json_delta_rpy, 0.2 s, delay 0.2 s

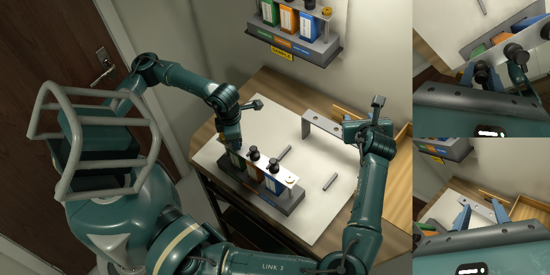R 617 -254 289, 59 57 -57, 69 -72 0, 48. L 399 11 189, 1 1 -100, -65 -76 -1, 31. Base. Camera -3 -583 1203, 28 53 -80, 71 -67 -20

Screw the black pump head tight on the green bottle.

{"left": {"position": {"x": 0.0, "y": 0.1, "z": 0.0}, "rotation": {"roll": -0.1, "pitch": -0.1, "yaw": -24.2}, "grip": 0.20}}
